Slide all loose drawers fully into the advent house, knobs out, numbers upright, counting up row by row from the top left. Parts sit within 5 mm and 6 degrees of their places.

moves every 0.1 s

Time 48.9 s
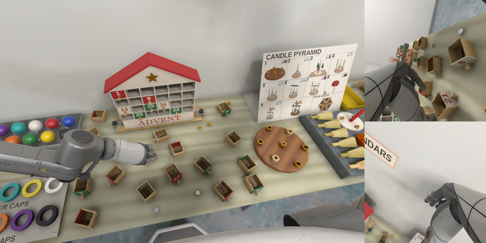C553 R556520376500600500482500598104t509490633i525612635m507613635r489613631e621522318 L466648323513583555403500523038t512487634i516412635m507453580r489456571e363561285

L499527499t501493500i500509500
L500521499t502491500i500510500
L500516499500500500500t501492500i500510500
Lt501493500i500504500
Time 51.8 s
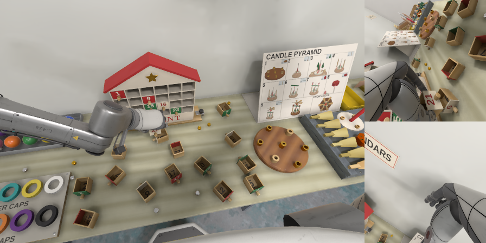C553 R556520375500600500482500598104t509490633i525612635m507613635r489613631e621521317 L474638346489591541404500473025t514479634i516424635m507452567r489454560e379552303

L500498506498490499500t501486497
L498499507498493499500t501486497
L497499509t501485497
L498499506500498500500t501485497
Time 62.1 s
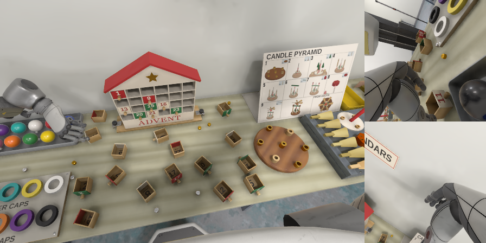C553 R556520375500600500482500598104t509490633i525612635m507613635r489613631e621521317 L401650349549582528450500587036t513485634i516414635m506453580r489457571e366560288

L501521499t502491500i500510500
L500514498t502491500i500510500
L501507499t501493500i500505500
L500502498t499499499i500504499
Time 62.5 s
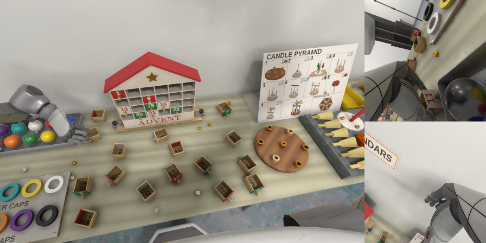C553 R556520375500600500482500598104t509490633i525612635m507613635r489613631e621521317 L401657349549582528450500587025t514478635i516421636m506453580r489457571e368565290

Lt500493498i501509498m500500497r500500497
Lt501488497i502514497
Lt500487497m500500497r500500497
Lt501485497i501515497m500500497r500500497
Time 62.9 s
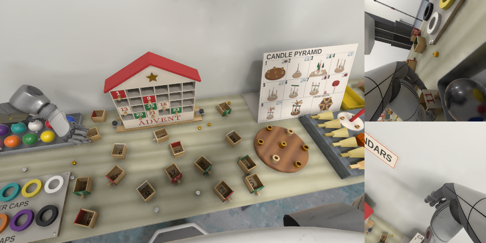C553 R556520375500600500482500598104t509490633i525612635m507613635r489613631e621521317 L401657349549582528450500587024t514478634i517422635m506453577r489457568e368565289

Lt501486497m500500497r500500497
Lt501486498m500500497r500500497
Lt501486498m500500497r500499497
Lt501486498m500500497r500499497
L500498499t501485497i502514497m500500497r500499497
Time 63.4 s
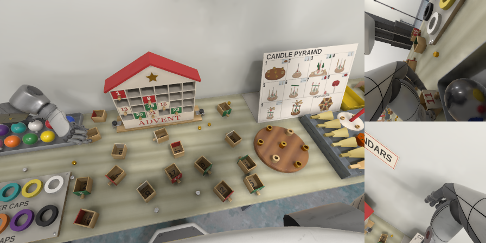C553 R556520375500600500482500598104t509490633i525612635m507613635r489613631e621521317 L401657349549583528450500587025t514478634i516423635m506453572r489456563e368565289

L500492499t501485497m500500497
L500484499t501485497m501500497r500499498
L501475499t501485497m500499498
L501470499t501485497m500499498r500499499
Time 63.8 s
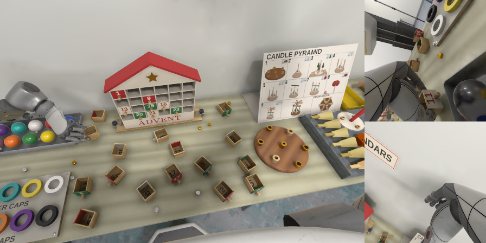C553 R556520375500600500482500598104t509490633i525612635m507613635r489613631e621521317 L401652349549583528450499587025t514478634i516423635m507452569r489455561e366561288

L502474498500499500500t501485497r500499499
L505482497499498500500t501485497
L513488495499496501500t501485497
L523490492499492501500t501486497e494488494
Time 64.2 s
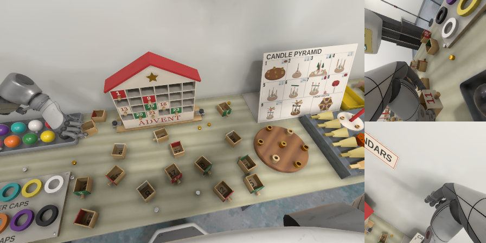C553 R556520375500600500482500598104t509490633i525612635m507613635r489613631e621521317 L403644349547583529448500585025t514478634i516423635m507452567r489454560e364555286

L535489488499488501500t500486497e491485488
Re497502503 L544488484499485501500t500486497e490483486
L551486482499482501500t500485497e491483487
L554484481499481501500t500485497
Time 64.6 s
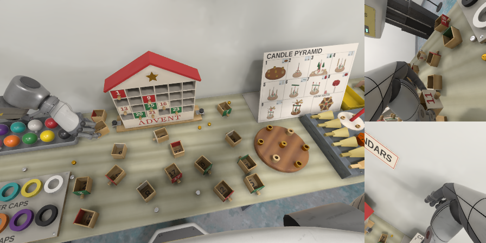C553 R556520375500600500482500598104t509490633i525612635m507613635r489613631e621521318 L420639344538585537431499573025t514478634i516423635m507452567r489454560e360547280

L555484481499481501500t500485497
L555485481498481500500t500485497
L555485482498480500500t500486497
L556485483498480500500t500486497
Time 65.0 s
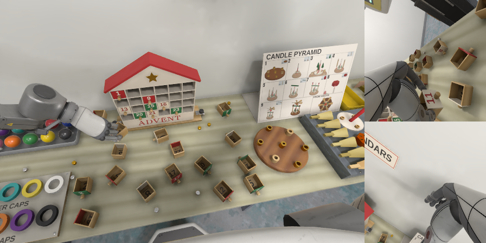C553 R556520376500600500482500598104t509490633i525612635m507613635r489613631e621522318 L441634337525586544414499551025t514478634i516423635m507452567r489454560e359541279

L555485485498481500500t500485497
L555485489498481500500t500485497
L553485493498480500500t500486497
L551485496498480500500t500486497
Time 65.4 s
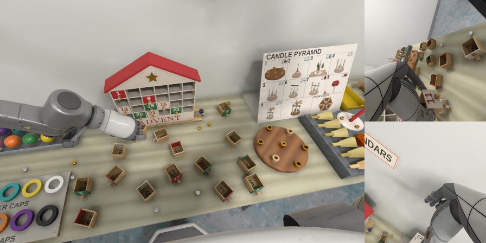C553 R556520376500600500482500598104t509490633i525612635m507613635r489613631e621522318 L463628333511588546403499525025t514478634i516423635m507452567r489454560e369533292

L549485500498481500500t500486497
L547486505498481500500t500485497
L544487513498480500500t500486498
L541487520498480500500t500486498
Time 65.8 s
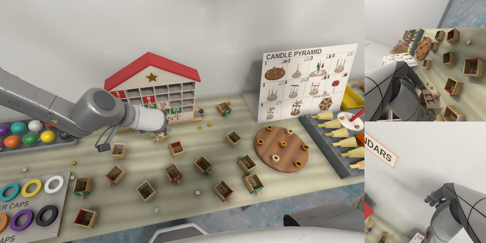C553 R556520376500600500482500598104t509490633i525612635m507613635r489613631e621522318 L481623336498590544400499497025t514478634i516423635m507452567r489454560e389523307

L537487527498481500500t500486497
L534488532499482499500t500485497
L529489532499484499500t500485497
L523491529499486499500t500486497
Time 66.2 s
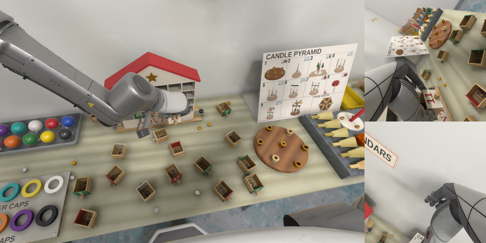C553 R556520375500600500482500598104t509490633i525612635m507613635r489613631e621521317 L494619348487591539404499472025t514478634i516423635m507452567r489454560e408516315

L515493523500491499500t500486497
L508495517501495500500t500486497
L502497509501498500500t500486497
Lt500486497
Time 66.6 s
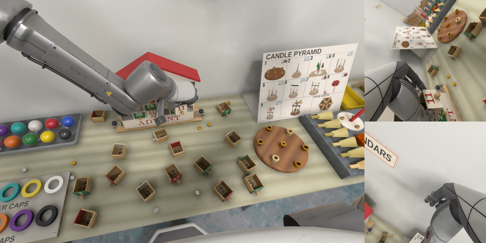C553 R556520375500600500482500598104t509490633i525612635m507613635r489613631e621521317 L499617355484591537407499463025t514478634i516423635m507452567r489454560e415514317

Lt500486497
Lt500486498
Lt500486498
Lt500486498
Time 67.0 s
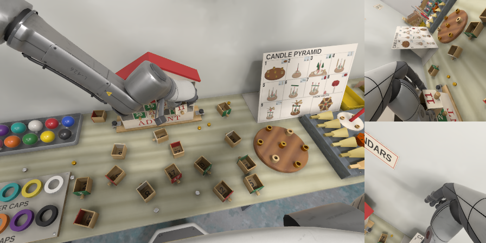C553 R556520375500600500482500598104t509490633i525612635m507613635r489613631e621521317 L499617355484591538407499463025t514478634i516423635m507452567r489454560e415514317

Lt500485497
L498499498t500485497
Lt500485497
Lt500486497
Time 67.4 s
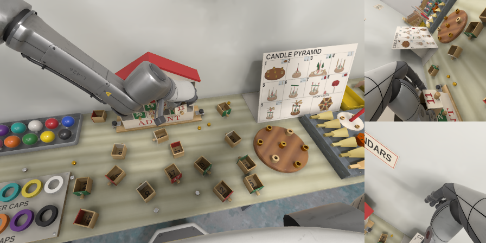C553 R556520375500600500482500598104t509490633i525612635m507613635r489613631e621521317 L499617355484591538407499463025t514478634i516423635m507452567r489454560e415515317

Lt500486497
Lt500486497
L500499501t500486497
L499499503501500500500t500486497
L498499506t500486497
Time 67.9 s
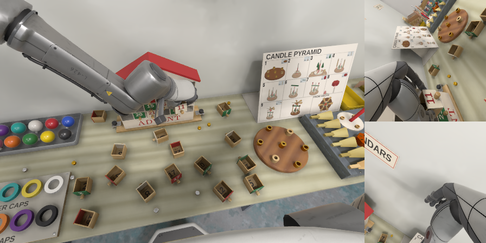C553 R556520375500600500482500598104t509490633i525612635m507613635r489613631e621521317 L498617356484591538407499463025t514478634i516423635m507452567r489454560e415515317

L498499508t500486497
L498499508t500486497
L498499506t500486498
L499498503t499486498
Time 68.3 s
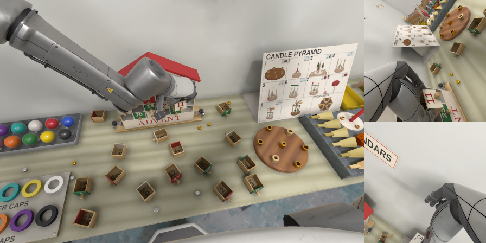C553 R556520375500600500482500598104t509490633i525612635m507613635r489613631e621521317 L498617360484591538407499463025t514478634i516423635m507452567r489454560e415515317

L500497501501501500500t499486498
L499497500503503501500t500485497
L497500500507506502500t499485497
L495503499509509502500t499485497
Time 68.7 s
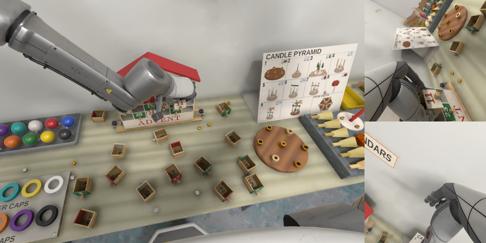C553 R556520375500600500482500598104t509490633i525612635m507613635r489613631e621521318 L498617360485588545405500469025t514478634i516423635m507452567r489454560e414516317

L494504499510510502500t499485497
L495503501509509502500t499486497e492513501
L495503504506506501500t499485497
L496502507503504501500t499485497
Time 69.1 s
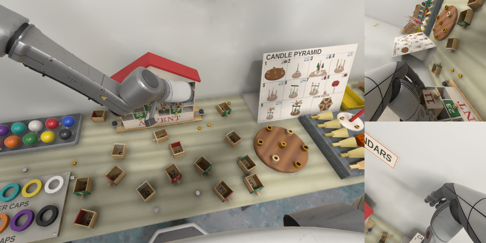C553 R556520375500600500482500598104t509490633i525612635m507613635r489613631e621522317 L496619362488583555402500479025t514478634i516423635m507452567r489454560e410521317

L496501510t499485497
L497500511t499485497
L497499511t499485497
L498499508t499485497
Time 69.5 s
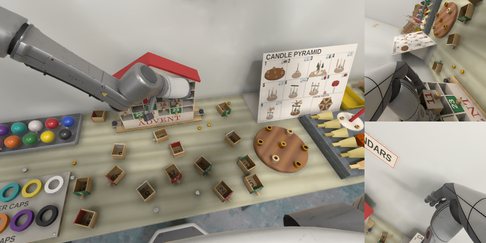C553 R556520375500600500482500598104t509490633i525612635m507613635r489613631e621522317 L495619366488582556402500480025t514478634i516423635m507452567r489454560e409522317

Lt499485497
Lt499485497
Lt499486497
Lt499486497
